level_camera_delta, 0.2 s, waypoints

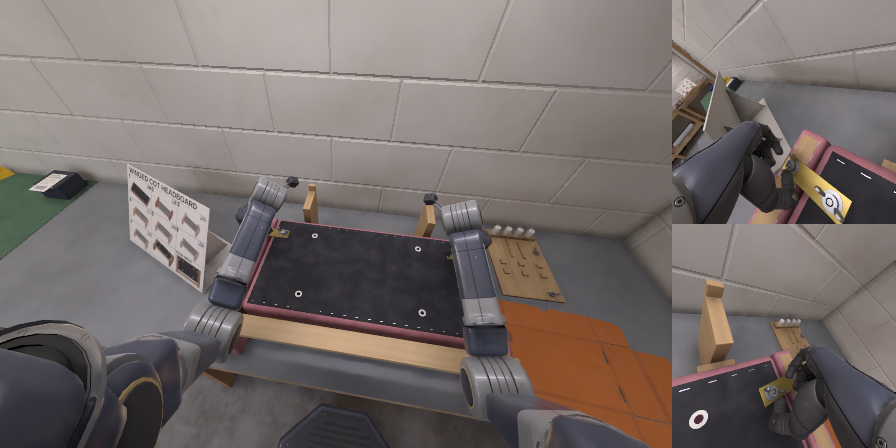R 346 583 421, 0 100 0, 86 0 51, 18, tips 17 24 106, 17 70 108, 6 44 74, -10 40 66, -21 39 59. L -235 596 517, 1 100 0, 79 0 -61, 17, tips 17 -25 107, 17 -69 108, 7 -44 74, -10 -40 66, -22 -39 60. Base. Camera 769, 0 75 67, 100 0 0

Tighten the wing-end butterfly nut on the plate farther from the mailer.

R500500500500500500499t500500500i500500500m500500499r500500500l500500500 L500511500500500500493t501495500i500505500m500500500r500500500l500500500 B500500500
